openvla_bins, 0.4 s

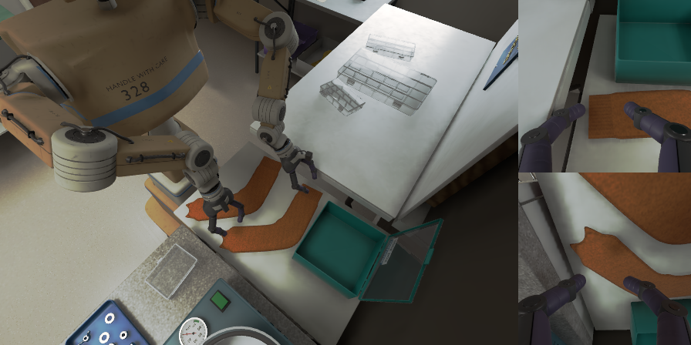R -84 162 786, 25 71 65, 72 -59 36, 45, tips 0 -31 146, 0 31 147. L 170 35 864, 58 68 46, -51 74 -44, 46, tips 0 31 146, 0 -31 147. Base. Camera 842, 0 -52 -86

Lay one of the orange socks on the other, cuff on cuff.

129 140 148 128 128 128 64 128 133 127 128 122 127 128 139 147 128 128 128 59 128 122 127 128 135 127 128 128 128
